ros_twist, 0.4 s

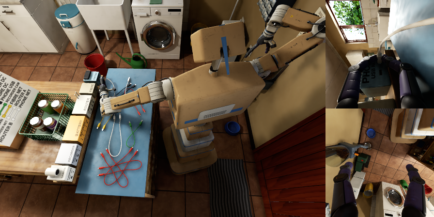R 227 -439 252, 0 0 -100, 0 100 0, 126, tips 0 -74 146, 0 74 147. L 467 624 50, 100 1 -8, -8 -1 -100, 6, tips 0 11 145, 0 -12 146. Base. Camera -453 344 1077, 47 -9 -88, -24 -97 -3

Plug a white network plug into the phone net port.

right_twist: {linear: {x: 0.000, y: -0.002, z: -0.001}, angular: {x: 0.00, y: 0.00, z: 0.00}}
right_gripper: {position: 0.126}
right_thumb: {thumb_x: 0.000, thumb_y: 0.000, thumb_z: 0.000}
right_index: {index_x: 0.000, index_y: 0.000, index_z: 0.000}
left_twist: {linear: {x: 0.005, y: 0.008, z: 0.001}, angular: {x: 0.03, y: 0.06, z: 0.00}}
left_gripper: {position: 0.000}
left_thumb: {thumb_x: 0.000, thumb_y: -0.004, thumb_z: -0.003}
left_index: {index_x: 0.000, index_y: 0.009, index_z: -0.008}
cmd_vel: {linear: {x: 0.000, y: 0.000}, angular: {z: 0.000}}
